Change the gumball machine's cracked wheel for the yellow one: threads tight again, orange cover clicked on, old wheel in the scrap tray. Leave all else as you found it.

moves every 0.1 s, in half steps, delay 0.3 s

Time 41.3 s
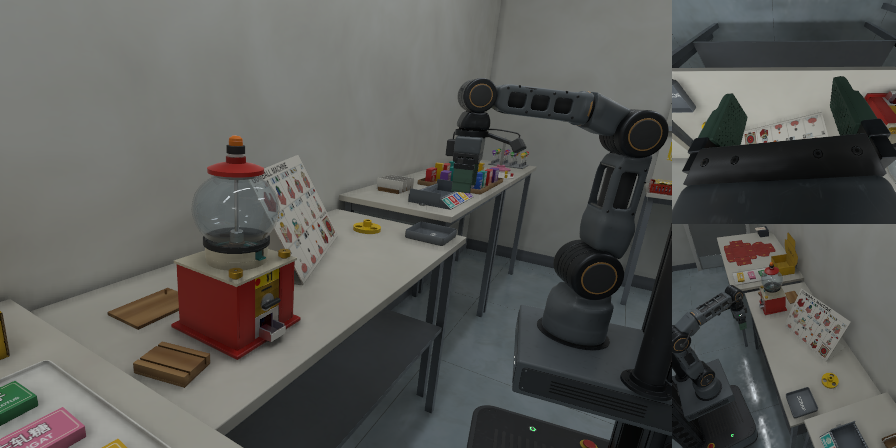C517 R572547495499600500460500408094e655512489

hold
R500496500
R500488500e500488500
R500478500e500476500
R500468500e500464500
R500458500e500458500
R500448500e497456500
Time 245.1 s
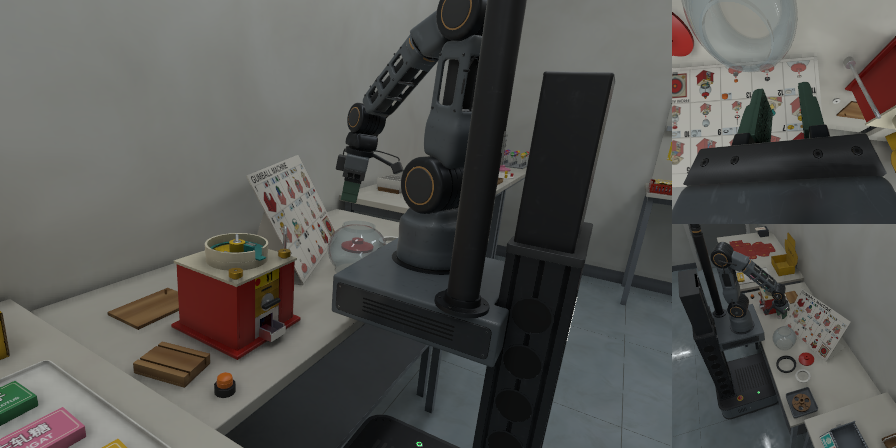C517 R511564524485599501491500400032e556464466

R582548564502484491500
R584552558502482491500
R585558551502482491500
R582566544501484488500
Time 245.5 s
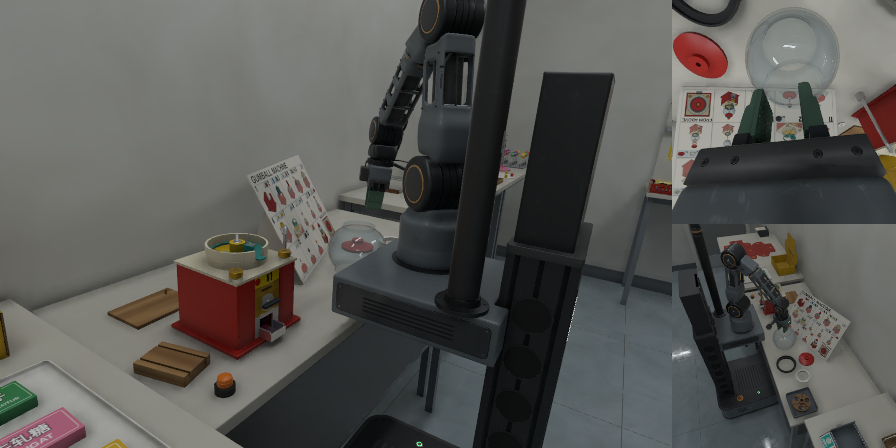C517 R528572538491600499502500400032e549463478

R572574531502486491500
R559576518502488494500
R539568505
R520552500501498496500
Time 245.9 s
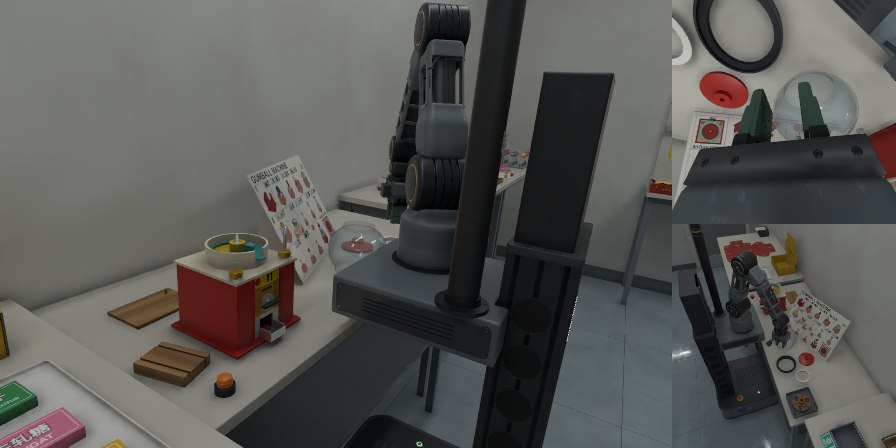C517 R545585548497600499514500401032e550467496

R507528498
hold
hold
hold
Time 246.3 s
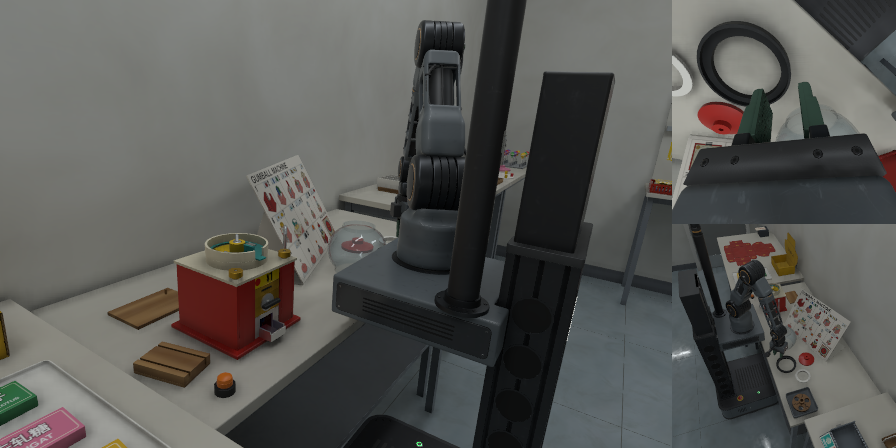C517 R553598550500600500519500402032e552473509

R500520500
R498538499
R497548500
R499548502
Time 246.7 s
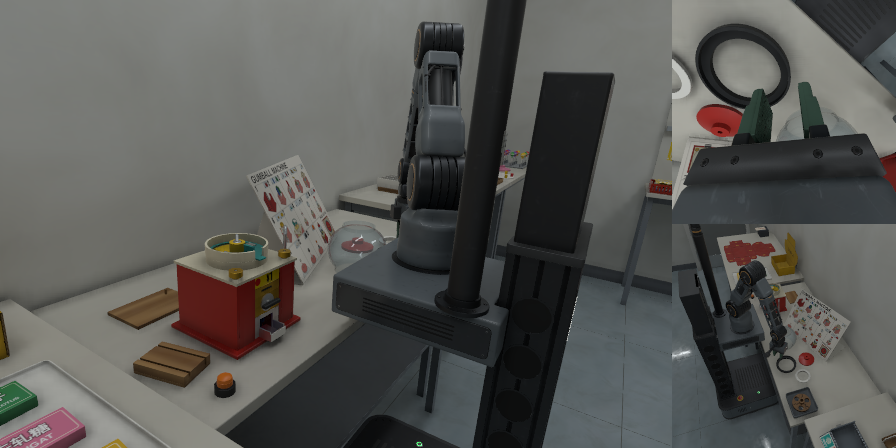C517 R553598550500600500519500402032e552473510

R500546500
R501544498
R500536497
R500526500
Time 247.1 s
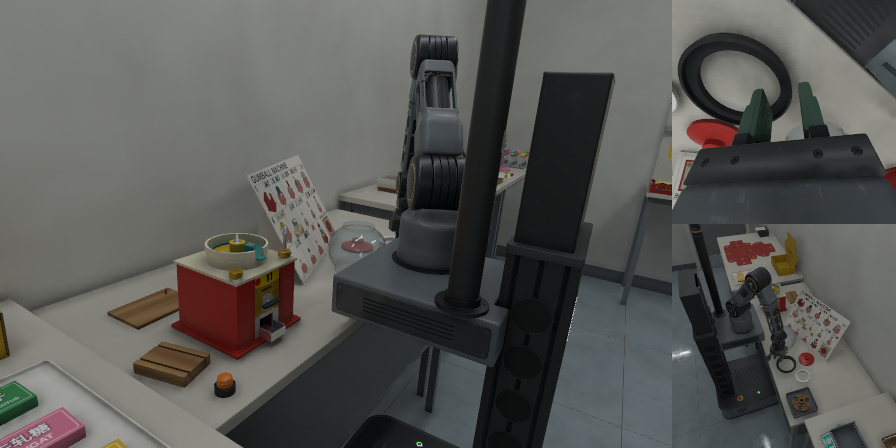C517 R552608550500600500518500402032e552479519

R500512500
R500504500
hold
R500500500500500500468
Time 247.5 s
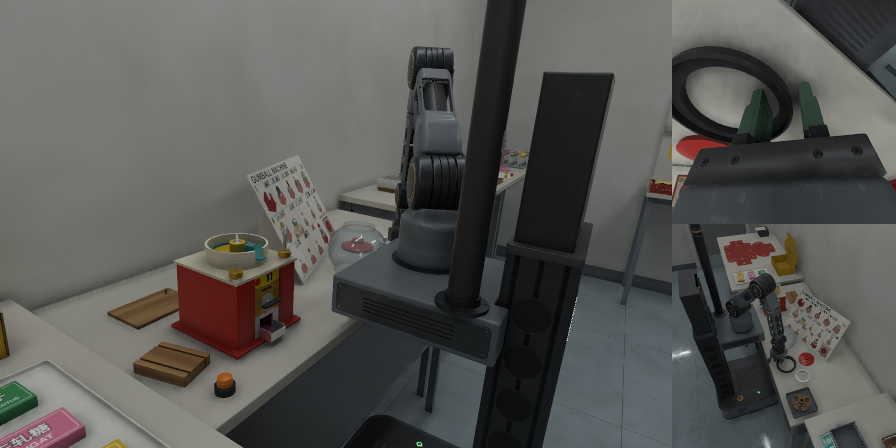C517 R553615549500600500519500402032e552484525

hold
hold
hold
hold
hold
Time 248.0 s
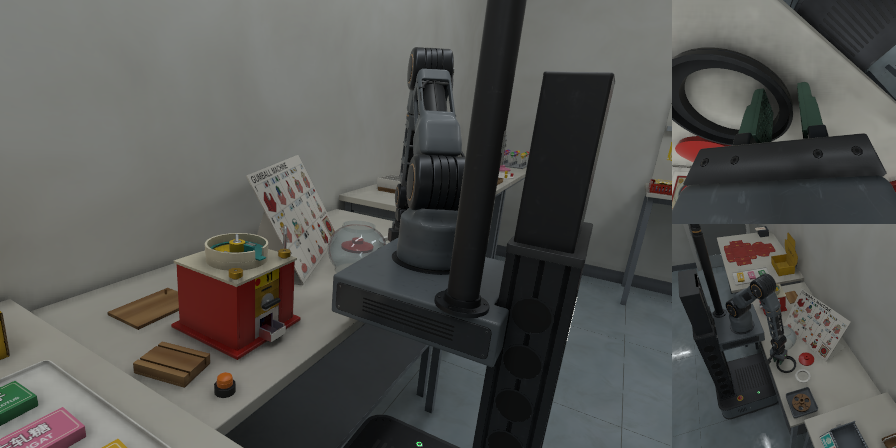C517 R553615549500600500518500402026e552484526

R500498500
R500480500
R500462500
R500452500
R500456500
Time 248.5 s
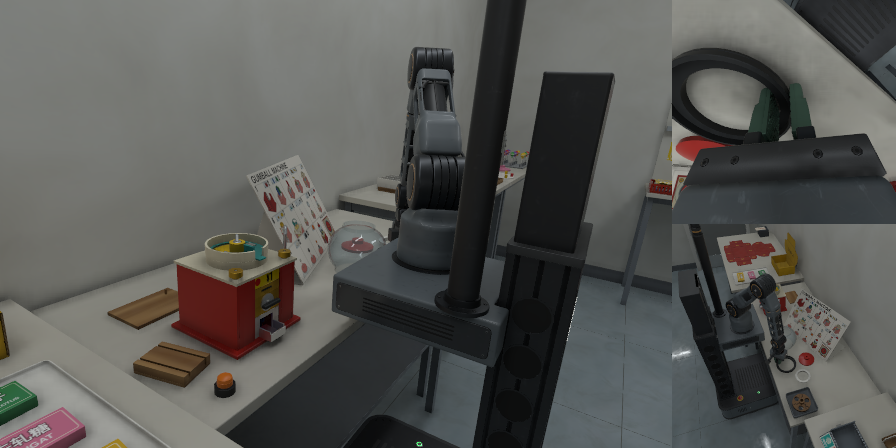C517 R553615549500600500518500402016e552484526

R499472502
hold
hold
hold
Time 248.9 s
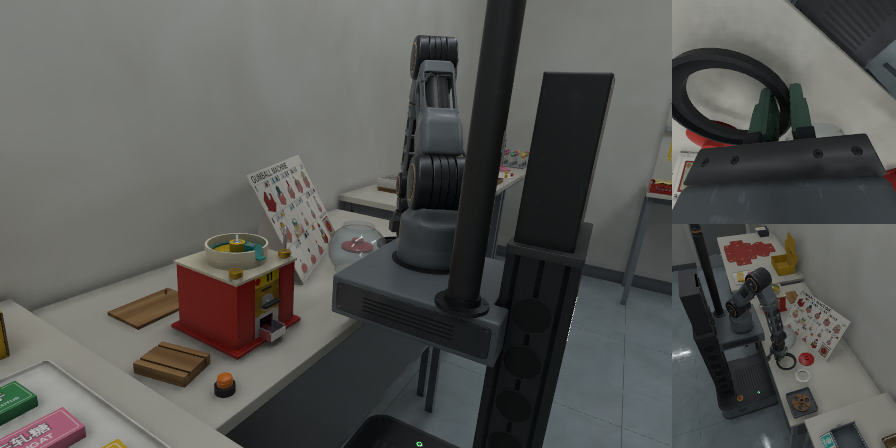C517 R553606549500600500519500402016e552478518

R500474500
R497446498
R493418489
R487402485
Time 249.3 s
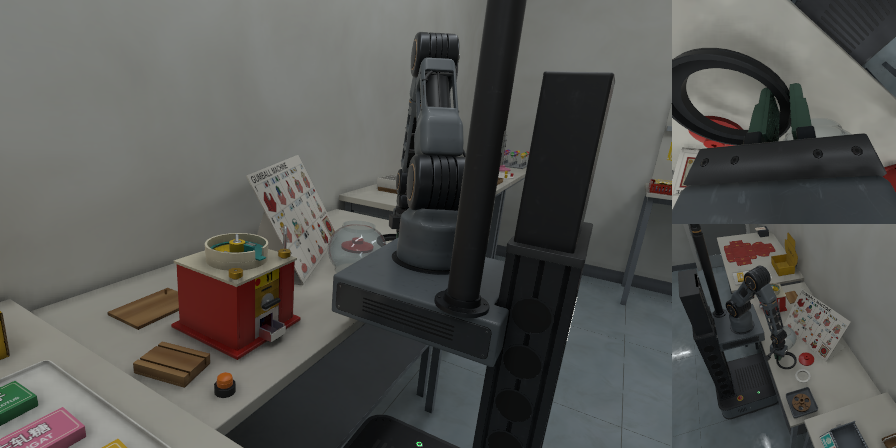C517 R552605549500600500519500402016e552477517

R477396474
R469398465
R460406454
R451412446
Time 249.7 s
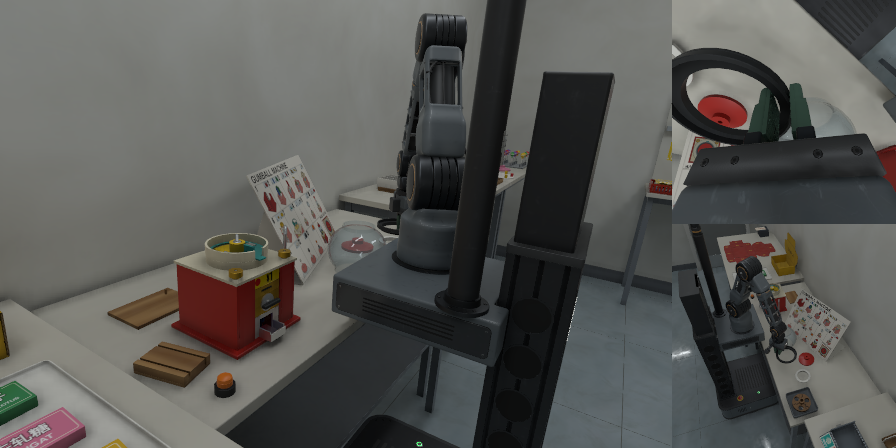C517 R551590548500600500519500402016e551469502

R442420437
R439432432
R435442427
R432448422
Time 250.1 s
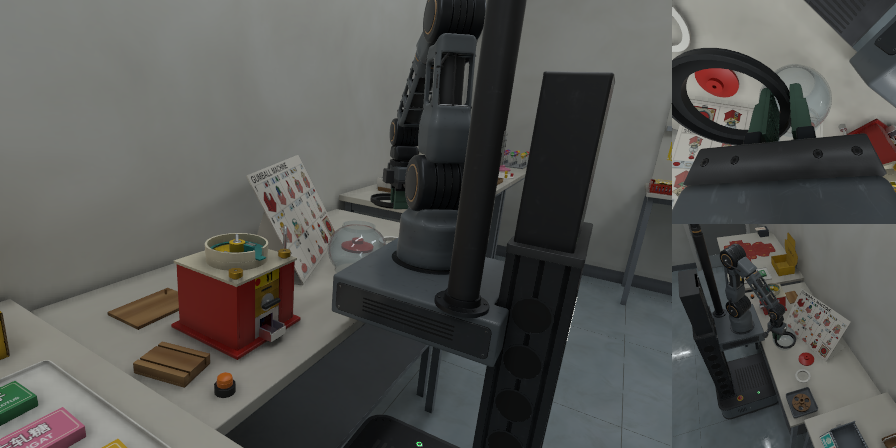C517 R543569538500600501519500402016e551463475

R429456419
R426464419
R424472418
R424476415
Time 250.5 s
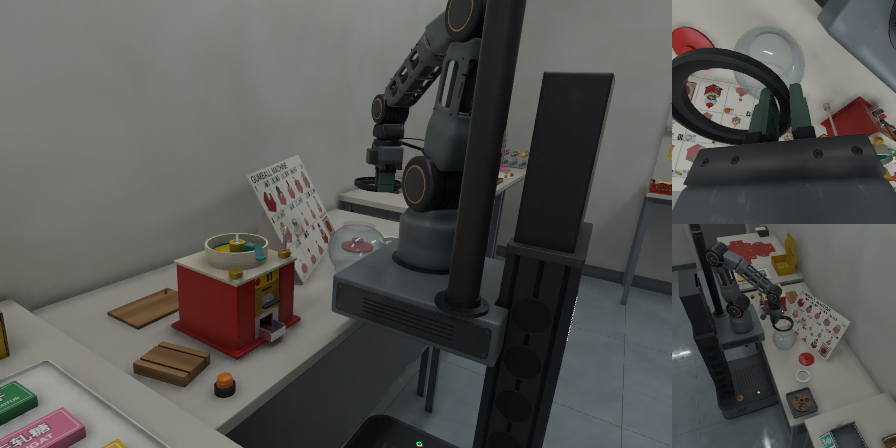C517 R529556523500600501519500402016e559465455

R424480413500500500500
R422486414
R421492413
R419496412
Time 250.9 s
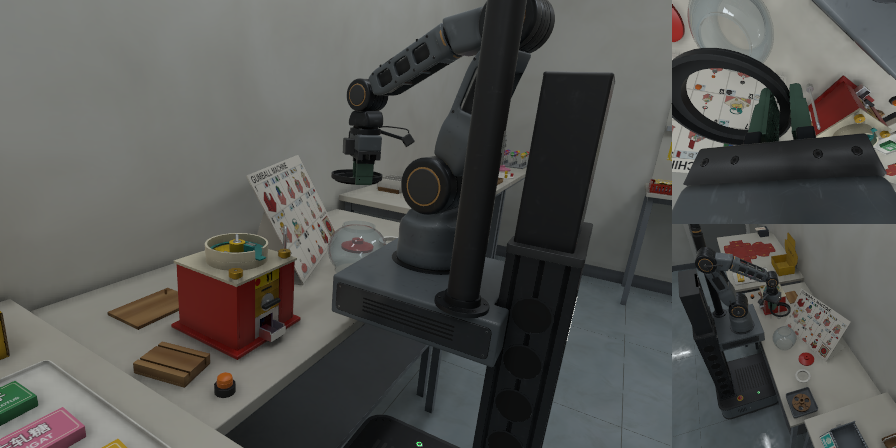C517 R513549505500600500519500402016e573468454

R421500413
R421502413
R421508413
R419512412
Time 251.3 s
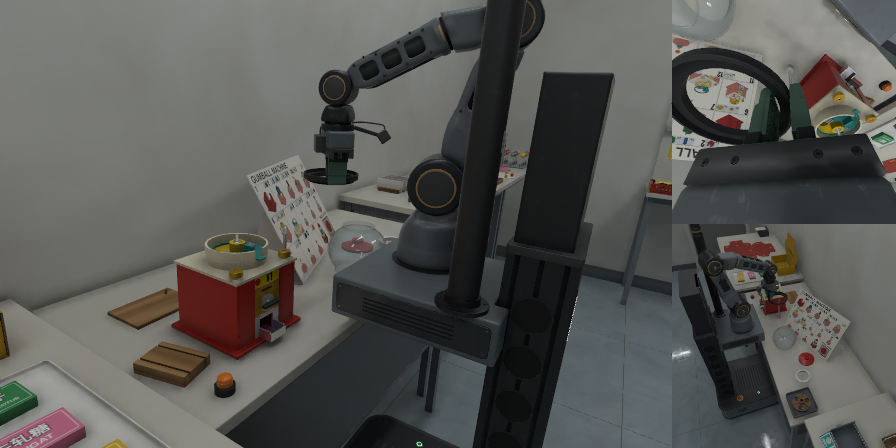C517 R497547487501600501519501402016e573466466

R419516412
R421520413
R422526414
R422534414
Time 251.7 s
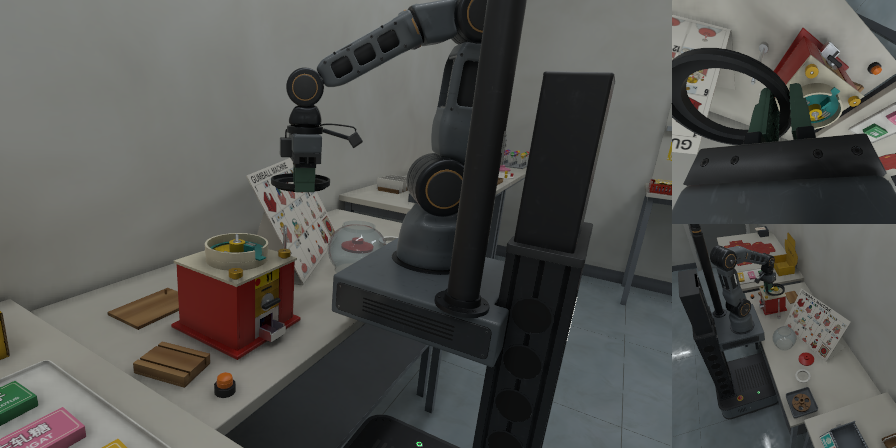C517 R481548469501600500519500402016e558463472

R427544418
R439550429
R458550452
R478546476
